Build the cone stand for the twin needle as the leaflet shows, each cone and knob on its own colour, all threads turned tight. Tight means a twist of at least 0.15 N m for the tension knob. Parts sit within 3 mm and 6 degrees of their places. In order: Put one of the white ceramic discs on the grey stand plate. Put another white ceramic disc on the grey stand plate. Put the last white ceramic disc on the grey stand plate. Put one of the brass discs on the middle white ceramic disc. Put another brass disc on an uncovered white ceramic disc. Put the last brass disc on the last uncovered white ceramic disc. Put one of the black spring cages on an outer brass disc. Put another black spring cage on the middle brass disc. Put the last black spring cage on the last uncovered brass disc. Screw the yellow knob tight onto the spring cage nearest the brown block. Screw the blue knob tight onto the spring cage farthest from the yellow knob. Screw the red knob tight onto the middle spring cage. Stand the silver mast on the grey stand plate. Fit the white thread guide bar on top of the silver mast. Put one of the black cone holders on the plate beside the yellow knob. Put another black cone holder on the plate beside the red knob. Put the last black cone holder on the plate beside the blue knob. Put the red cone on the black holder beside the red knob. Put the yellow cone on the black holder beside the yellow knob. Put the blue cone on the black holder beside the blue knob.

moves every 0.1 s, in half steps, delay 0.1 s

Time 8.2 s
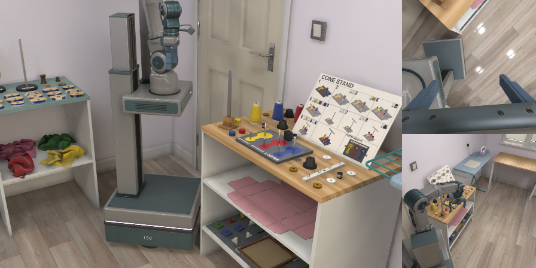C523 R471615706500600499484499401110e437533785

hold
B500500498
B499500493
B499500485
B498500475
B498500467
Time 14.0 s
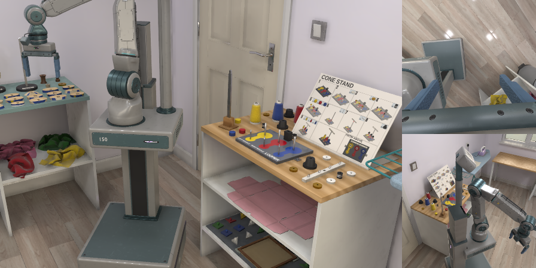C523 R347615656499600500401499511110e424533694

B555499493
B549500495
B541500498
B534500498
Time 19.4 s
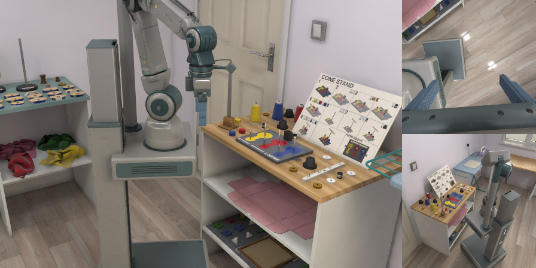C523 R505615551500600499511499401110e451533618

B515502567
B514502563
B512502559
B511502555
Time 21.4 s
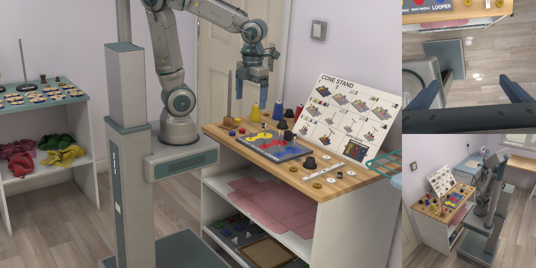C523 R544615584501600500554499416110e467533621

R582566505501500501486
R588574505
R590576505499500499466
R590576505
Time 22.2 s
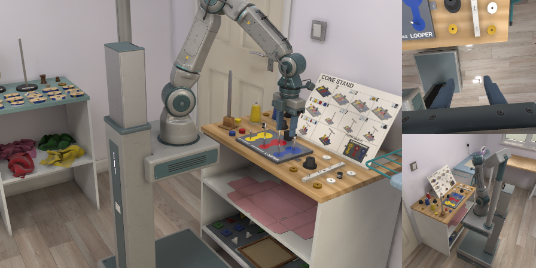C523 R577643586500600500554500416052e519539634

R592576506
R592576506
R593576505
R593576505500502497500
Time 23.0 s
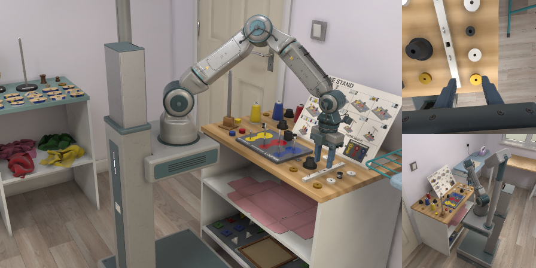C523 R613674588500600500553500415045e555566633

R535542502
R517524500
hold
R500500500500500500500
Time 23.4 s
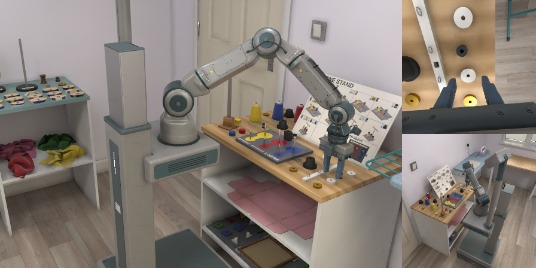C523 R621683589500600500553500415045e561575631

hold
hold
R499514501
R498528504
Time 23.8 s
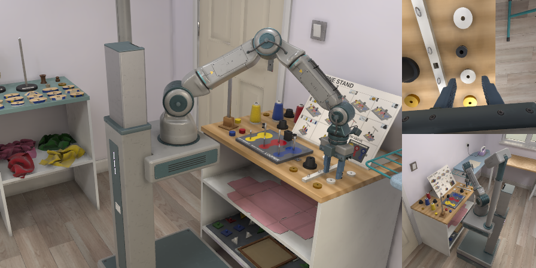C523 R621683589500600500553500415045e562575631

R498534504e513520505
R500528503
R500518500
R500510500
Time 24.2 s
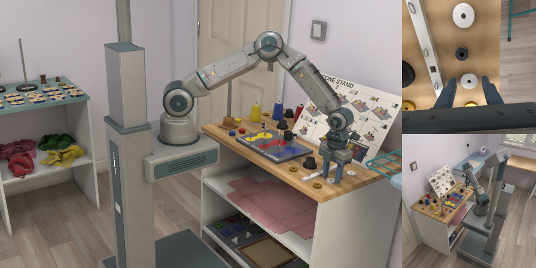C523 R621689590500600500553500415045e563578632

hold
hold
R500500500500500500460
R500500500500500500460
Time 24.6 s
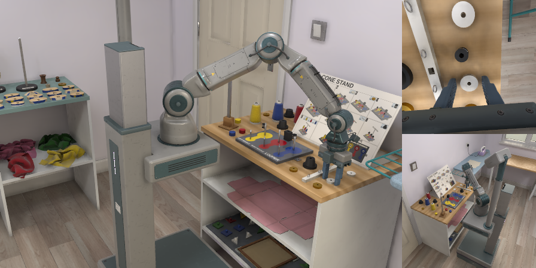C523 R621690590500600500553500415045e564579631

R500500500500500500466
hold
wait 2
R497476503
R493454510
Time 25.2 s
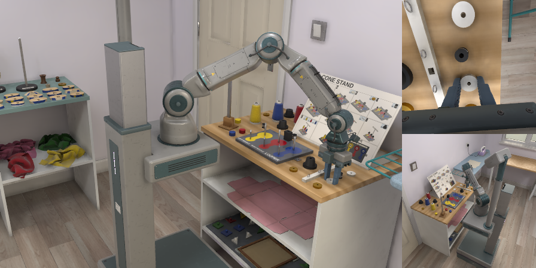C523 R621690590500600500553500415029e564579631

R477440531
R458446554
R442456572
R436466581
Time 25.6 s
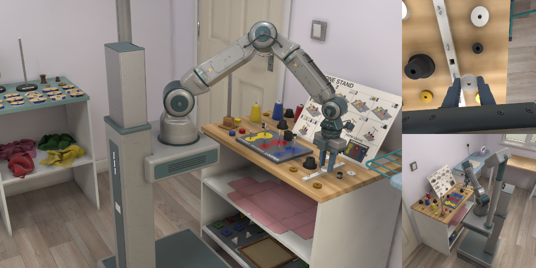C523 R615679597500600500553500415029e558570636

R433472583e444446554
R433474583
R433474583
R433476583
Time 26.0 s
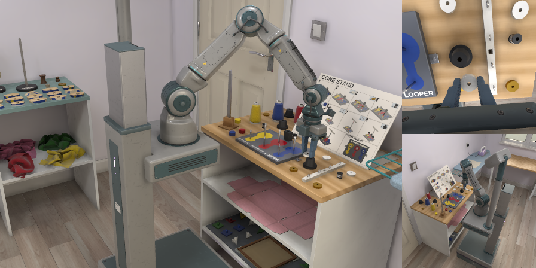C523 R602674614501600500553500415029e546558646

R433480583
R433486583
R439494575
R448502564e460484530
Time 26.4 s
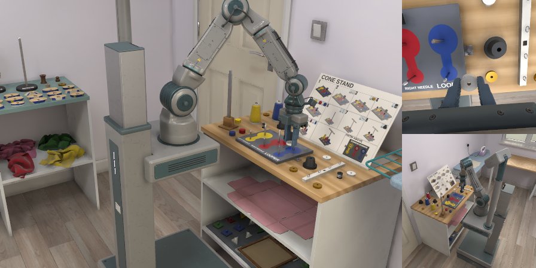C523 R589670630501600500553500415029e533549653

R464516546e482496525
R478524529e498504516
R491520511e506506506
R497508503e504504502
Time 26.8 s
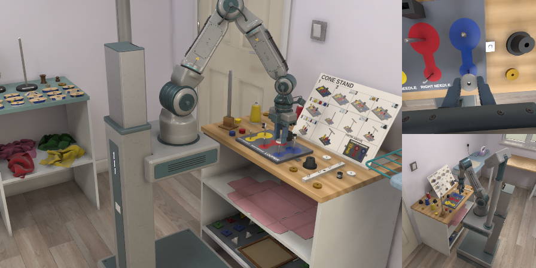C523 R582673639500600500553500415029e528547657

Re501500499
hold
hold
R500504500
R503508500
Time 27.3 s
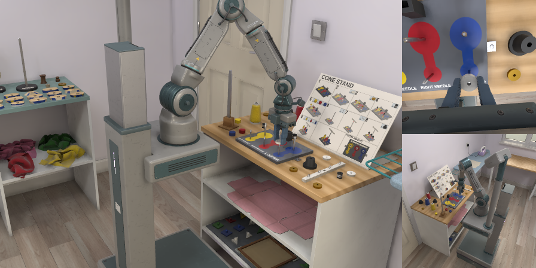C523 R582674639500600500553500415029e528548657

R501512499
R500514500
R499526501
R500536500
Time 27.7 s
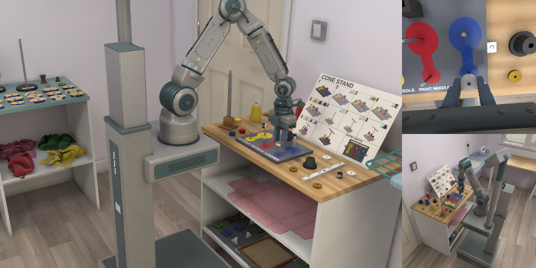C523 R582676639500600500553500415029e530549658

R501546499
R500546500
R500534500
R500520500
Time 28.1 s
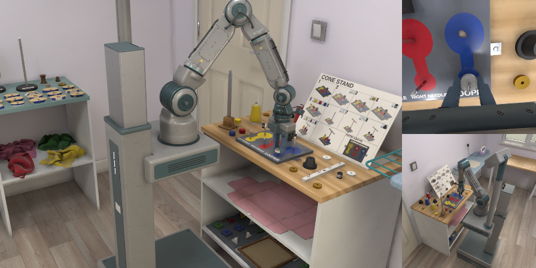C523 R582684639500600500553500415029e536553658

hold
hold
hold
R500500500499500501517
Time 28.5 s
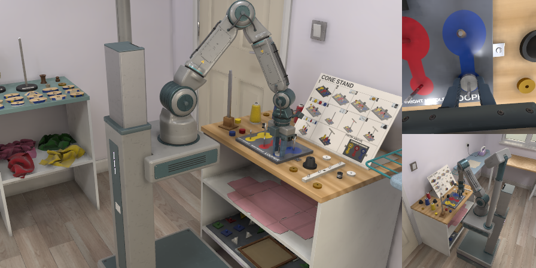C523 R582687639500600500553500415029e538554657

hold
hold
hold
hold
hold
